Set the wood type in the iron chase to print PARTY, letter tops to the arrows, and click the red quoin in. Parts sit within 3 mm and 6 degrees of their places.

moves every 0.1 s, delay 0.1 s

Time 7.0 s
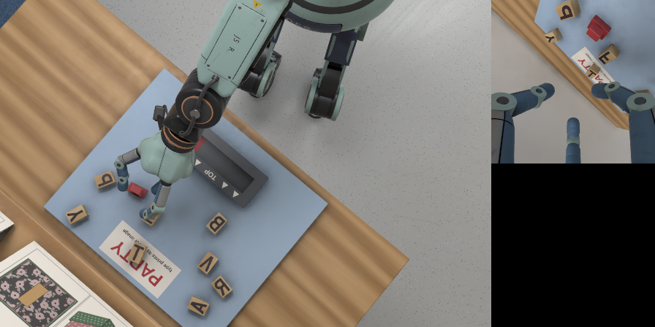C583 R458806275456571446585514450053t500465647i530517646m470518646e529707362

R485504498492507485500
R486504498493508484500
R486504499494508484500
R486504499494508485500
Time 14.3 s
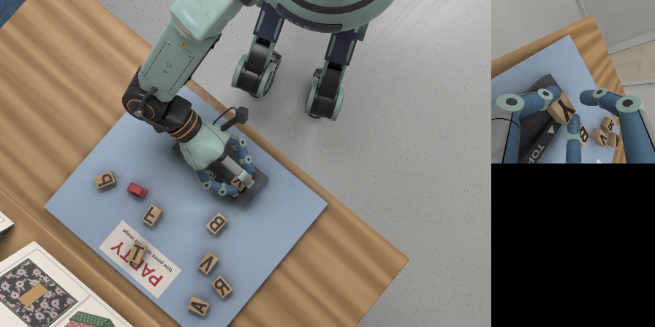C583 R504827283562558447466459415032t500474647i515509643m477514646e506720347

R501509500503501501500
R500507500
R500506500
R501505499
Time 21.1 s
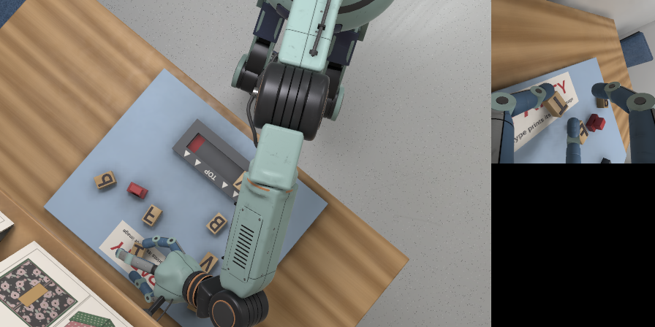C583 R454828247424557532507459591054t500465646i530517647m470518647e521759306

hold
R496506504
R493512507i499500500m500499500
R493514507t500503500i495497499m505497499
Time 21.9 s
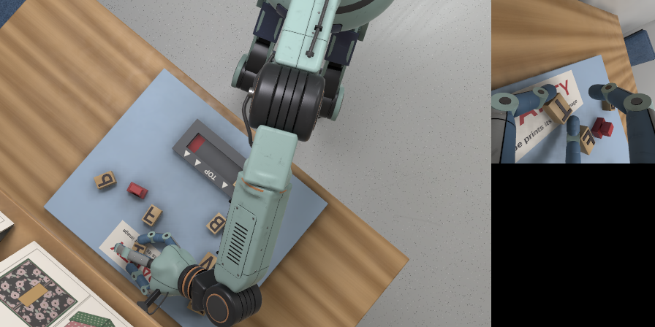C583 R452834250425557532507459591046t500469646i526515646m474515646e520760306

R500501500t500504500
Rt500501499i498499499m502498499
R500499500t500504498i495497497m506496497
R501494501500499500500t500505498i494496497m508494497
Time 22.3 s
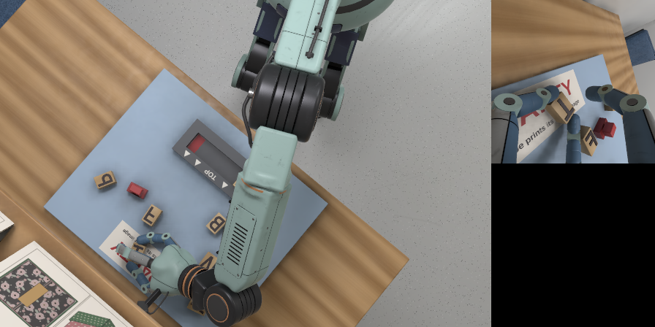C583 R452835250425557532507459591039t500471646i522513646m476515646e520761306

R502489502500496500500t500506498i494497498
R505487504500492500500m505494498
R506489506500490500500t500506499i498499500
R504493504500493500500
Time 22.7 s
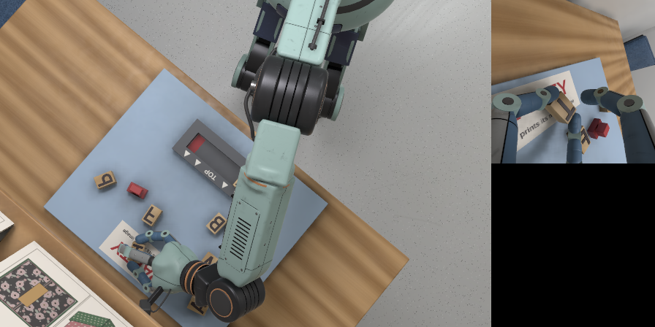C583 R453831251423557527501459591033t500472646i516510643m479515646e521754309

Rm504493498
hold
hold
R505496504500492500500
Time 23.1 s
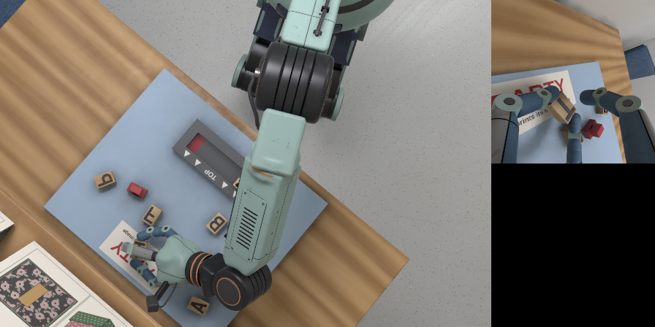C583 R454829252421557522495459591032t500472646i516509644m479515646e522749311

R509492508500484500500
R511491511500482500500
R511494510500482500500
R511495509500481500500t500506498m504492498
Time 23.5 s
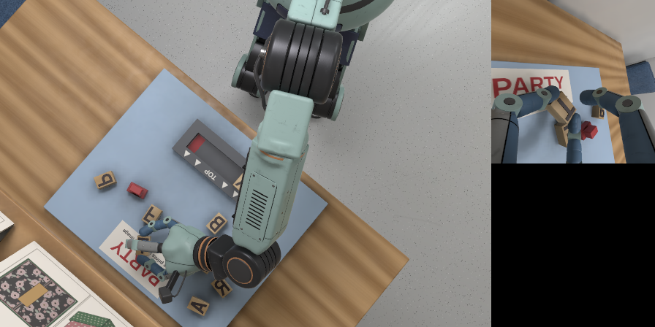C583 R456827254418557507479459589032t500472646i516509644m479515646e524738318

R510495510500481500500
R510496510500482499500
R510496510500482499500
R510497510500482500500
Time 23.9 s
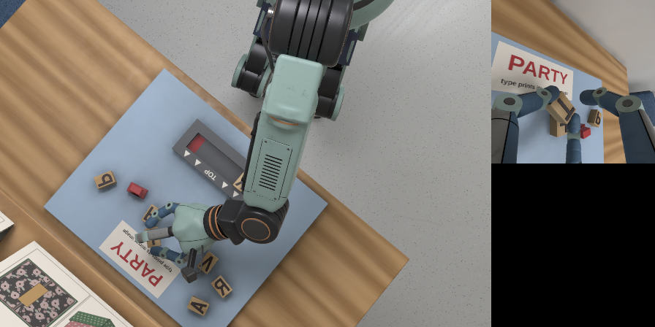C583 R461825258420557483455459579032t500472646i516509644m478514646e526727328

R510497510500482500500
R510497509500481500500
R509498509500481500500
R509499510500481500500
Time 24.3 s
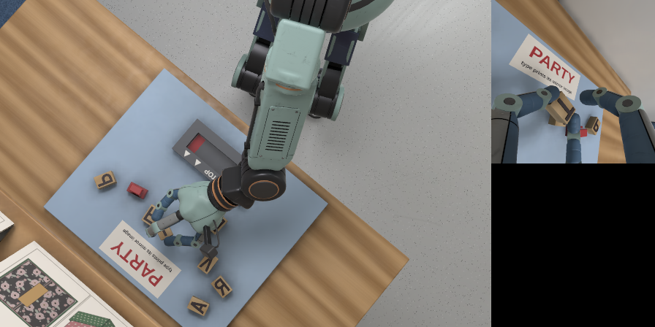C583 R466823261429557459432459561032t500472646i516509644m478514646e527718339

R510498510501481500500
R510498509501482500500
R510498509500481500500
R509499509500481500500
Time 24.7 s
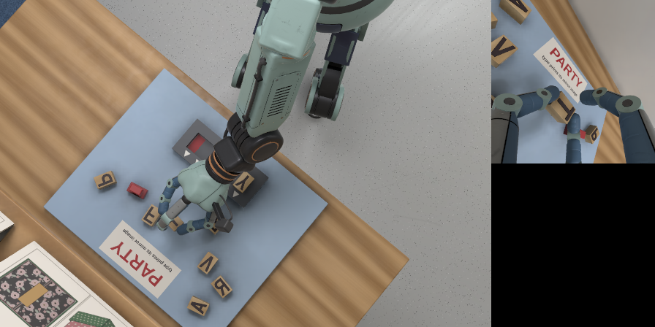C583 R471822265443557442418459540032t500472646i516509644m478514646e526713347

R509499509500481500500
R510499509500481500500
R510499509500480500500
R510500508500480500500m504492497
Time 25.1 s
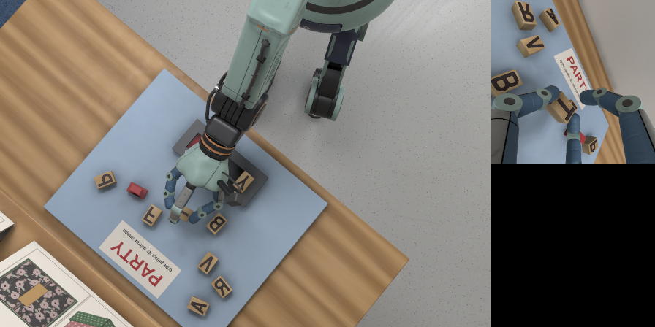C583 R475822268458557429411459519032t500472646i516509644m478514646e525711351

R510500508500481500500
R510500508500481500500
R510500509500480500500
R510500509501480500500
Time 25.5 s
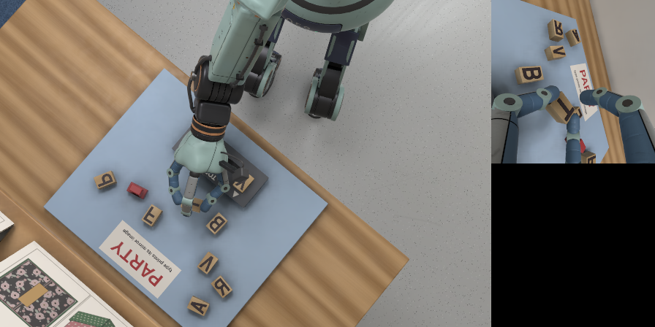C583 R481822272483557420409459491033t500472646i516509644m477514646e521711355

R510501509501481500500
R510501509500481500500
R510501508500481500500
R510501509500480500500
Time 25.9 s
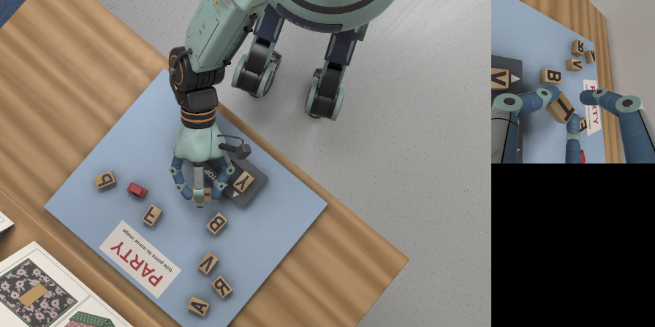C583 R485822276503557418414459469033t500472646i516509644m477513646e519711355

R510501509500481500500
R509502509500481500500
R509502508500481500500
R509502508500481500500
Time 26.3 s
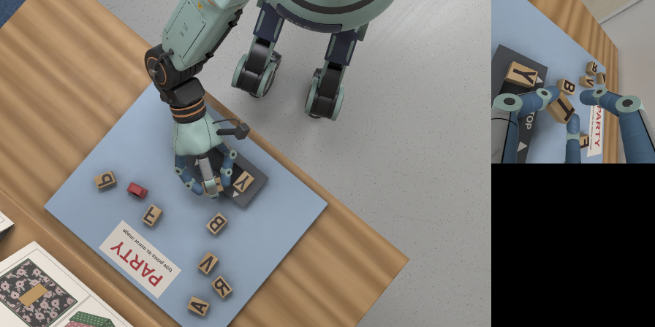C583 R490822280526557422427459446033t500472646i516509644m477513646e514713354

R510502508500481500500
R509502508500481500500
R509503508500482500500
R509503507500483500500
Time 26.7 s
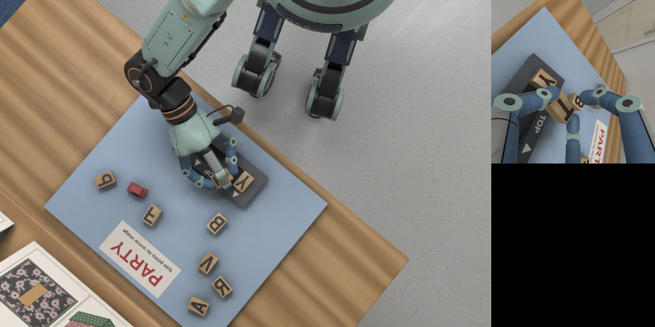C583 R495823284549557434448459425033t500472646i516509644m477513646e508717352

R508504506501485500500
R506504505500488500500
R504505503500491500500
R503503502500495500500
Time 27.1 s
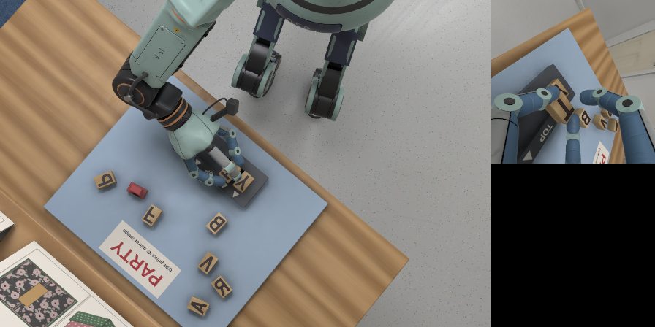C583 R499825287561557445464459416033t500472646i516509644m477513646e505720349

hold
R500500500
hold
R500501500
R500507499501500501500
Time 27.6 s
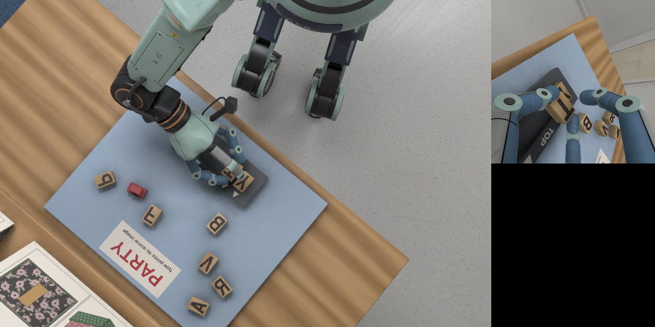C583 R499825287563557447466459415033t500472646i516509644m477513646e504720349

R500512497503500501500
R499511498
R500508499
R501506500
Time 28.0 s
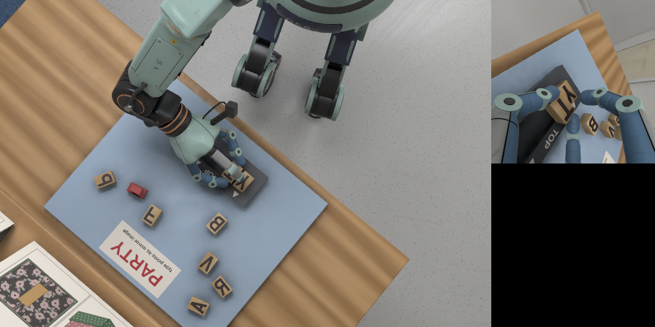C583 R499830287562559449466461414033t500472646i516509644m477513646e503722347

R501505500
R501505499
R502504498
R502502498
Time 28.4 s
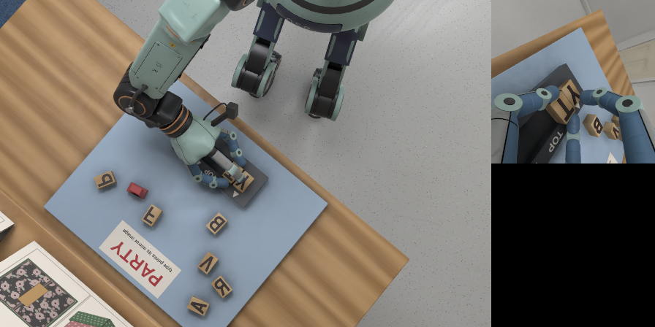C583 R499832287562559449466461414033t500472646i516509644m477513646e502723346

R502500498
hold
hold
hold
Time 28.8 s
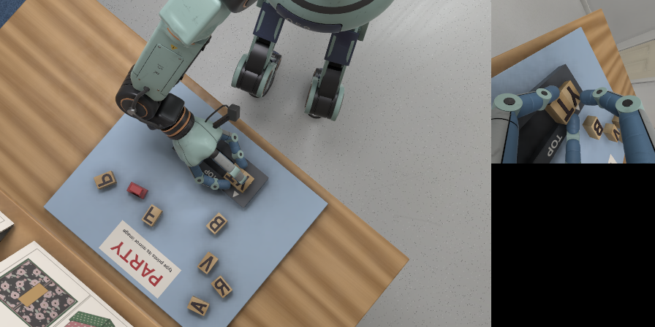C583 R500832286562559449467461414033t500472646i516509644m477514646e502723346

Rt500503499m503497499
Rt500501500m501500500
Rt500498500i502501500m498501500
Rt500496500i504502500m496502500
Rt500496500
hold
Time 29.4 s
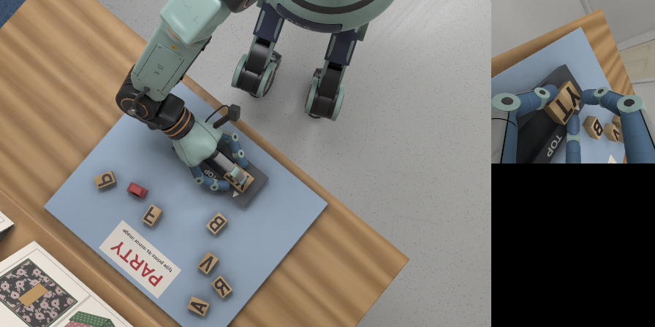C583 R500832286562559449467461414040t500469646i518511644m474515646e502723346

Ri504503501
hold
R500498500t500495500i508505502m498501500
R500494500i508504502m497501500
R500490499500501500500t500497500
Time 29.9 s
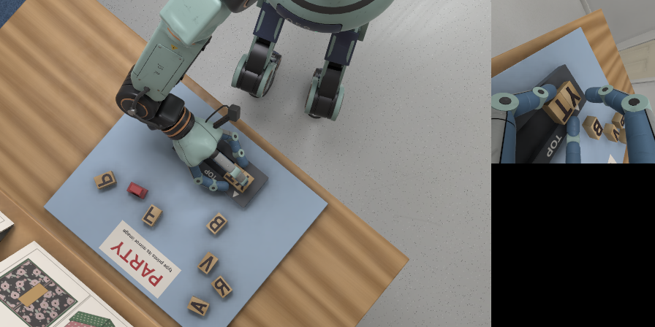C583 R500831286562559449467461414048t500466646i524514645m472516646e503722346

R500487496500504500500t500500501i504502501
R500487493500508500500t500501500
R500489489500512500500
R500491486499515500500i501501500
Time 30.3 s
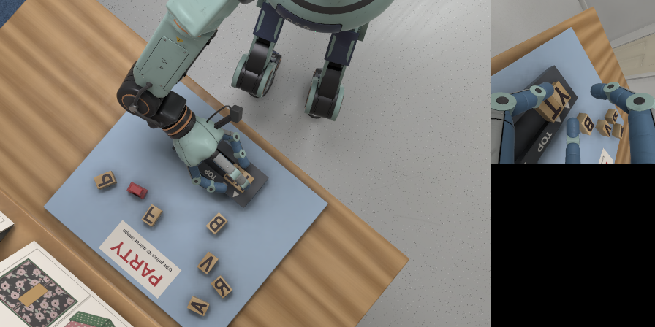C583 R500827284559559445461461416053t500464647i529517646m470517646e506720348

R501493485499517500500
R501494484499517500500
R500495484500518500500
R500496483500518500500
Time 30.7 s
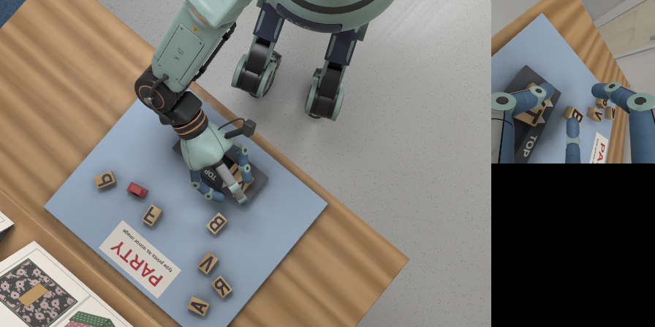C583 R499823276542559431440460430054t500465646i530518646m470517646e514715351

R500498484499518500500
R500498484499518500500
R500498484499518500500
R501498483500518500500
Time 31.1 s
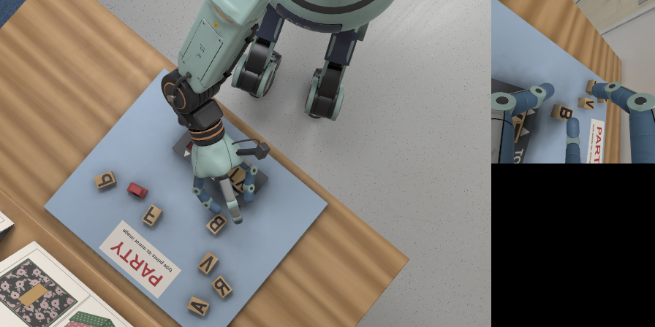C583 R499822270525559423426460446054t500465646i530518646m470517646e518713352

R501499483500518500500
R500499483499518500500
R500500484499518500500
R500500483500519500500
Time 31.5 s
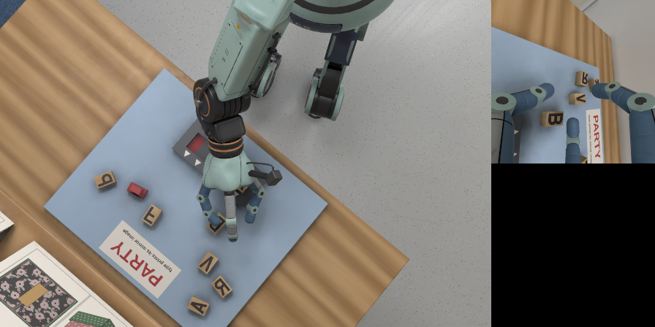C583 R498822262503558419414460468054t500465646i530518646m470517646e523712351

R500500483500519500500
R500500483499518500500
R500501483499518500500
R500501483500518500500
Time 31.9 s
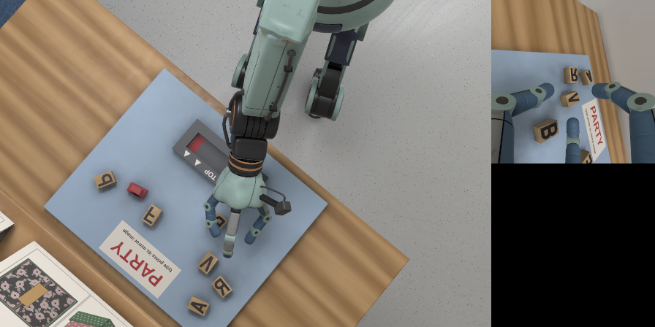C583 R498822254479558421408460495054t500465646i530518646m470517646e528713347

R500501483500519500500
R500501483500519500500
R499502484499518501500
R499503484499518501500
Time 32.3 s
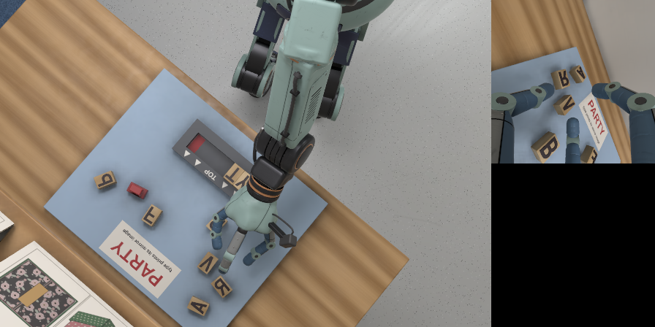C583 R497823248461558429410460517054t500465646i530518646m470517646e531715342

R500503483500518500500
R500503483500519500500
R500503484500519500500
R500504484500518500500
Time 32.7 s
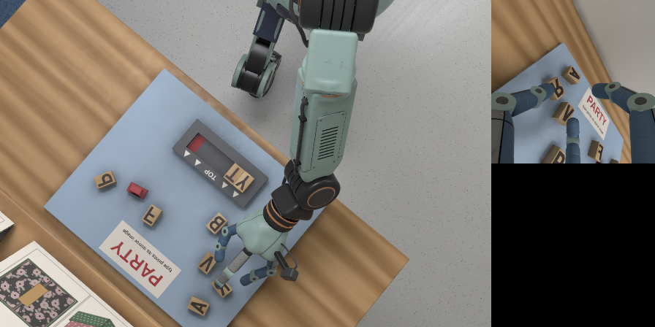C583 R497824240441557444420459543054t500465646i530518646m470517646e536723330

R500505485500516500500
R500506487500513500500
R499507490500510500500
R500505494499507500500
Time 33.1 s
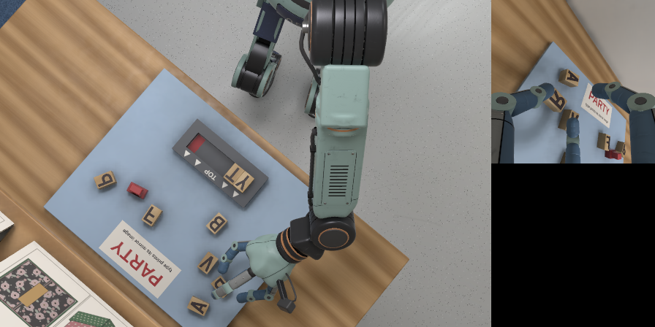C583 R496827234430558458431459559054t500465646i530518646m470517646e539730322

hold
hold
hold
hold
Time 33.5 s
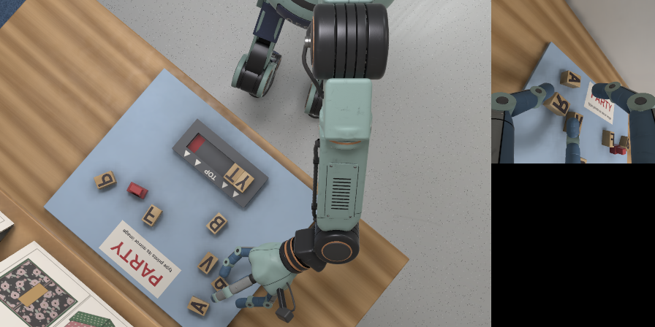C583 R497827233428557461434459563054t500465646i530518646m470517646e539731321

R494505500
R489509500
R490510500
R495509500
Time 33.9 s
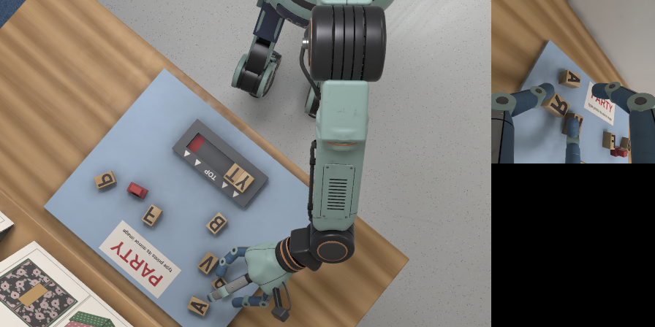C583 R494830233428557461434459563054t500465646i530518646m470517646e538733320

R498509501
R499509501t500505500i496498500m504498500
R499507500
R500505499i496498500m504498500
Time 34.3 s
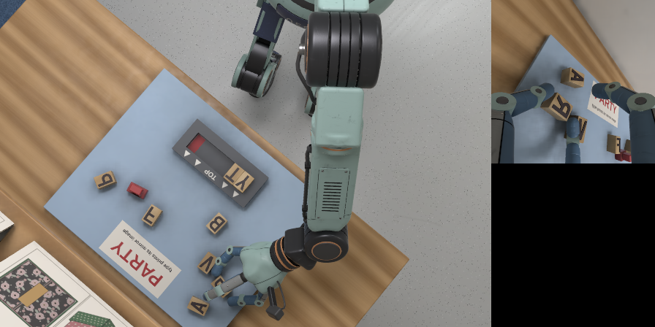C583 R493834234428557461434459563050t500467646i529517646m471516646e537735318

Rt500505500i496497500m504498500
R500501500m504498500
Rt500504500i497498500m504498500
R500499501t500502499i497498499m504497499
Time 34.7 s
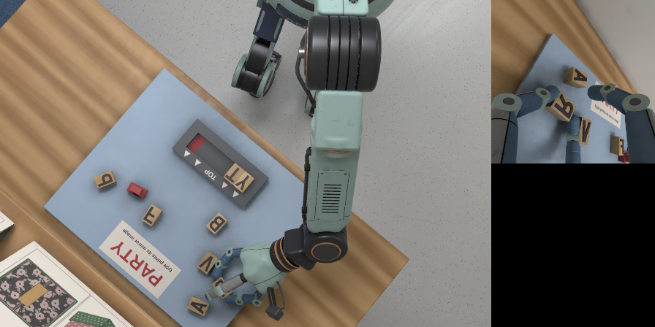C583 R493835233428557461434459563041t500472647i524514646m475515647e537735318

R500493501500499500500t500505498i494496498m507495497
R500486502500497500500m507494497
R500480507500494500500t500507498i494497498m508494497
R499477513500489500500t500507498
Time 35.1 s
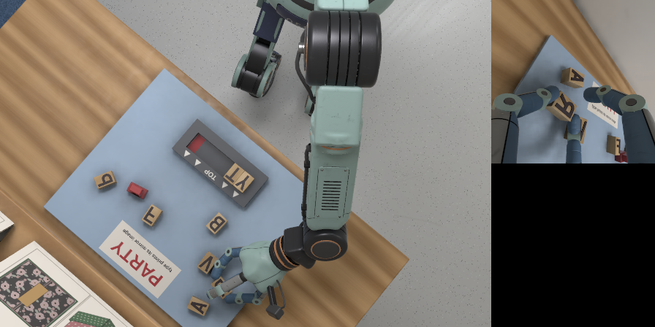C583 R493831234429557459432459561035t500472646i519511645m477515646e537730322

R499479518500485500500m506493498
R499483521500482500500t500507498
R499488521500481500500
R499491521501481500500m505491497
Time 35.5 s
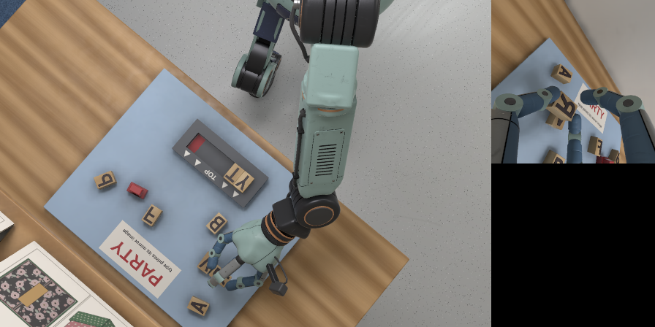C583 R493822241441557443419459543033t500473646i516510644m478516646e533719335

R499494521501482500500
R499495522500481501500
R499496521500481501500
R499497521500481500500
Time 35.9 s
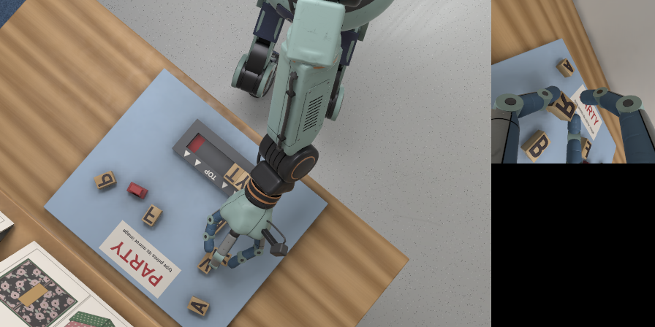C583 R493820250458557429411459519033t500473646i516510644m477515646e530713346

R499498521500481500500
R499499520501481500500
R499500520501481500500
R500500520500480500500
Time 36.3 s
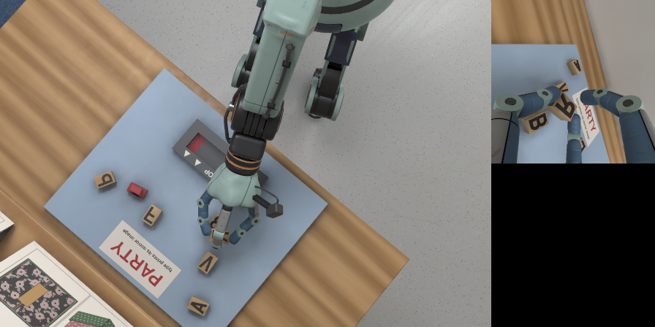C583 R493819258477557421409459497033t500473646i516510644m477515646e528710352

R500501520500480500500
R500502521500480500500
R500503521501480500500
R499503521501480500500m505490497
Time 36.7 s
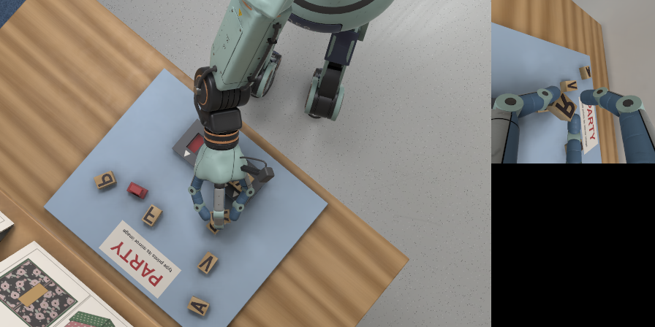C583 R493819267500557418413459472033t500473646i516510644m477515646e524710355

R499503520500481500500
R499504520500481500500
R499504520501481500500
R499504520501481500500
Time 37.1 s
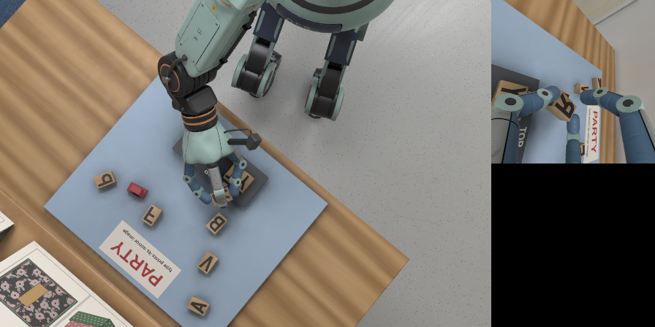C583 R493820277526557422427459446033t500473647i516510644m476514646e516712355

R500506521500481500500
R499506520500481500500
R499506518500482500500
R499507516500484500500
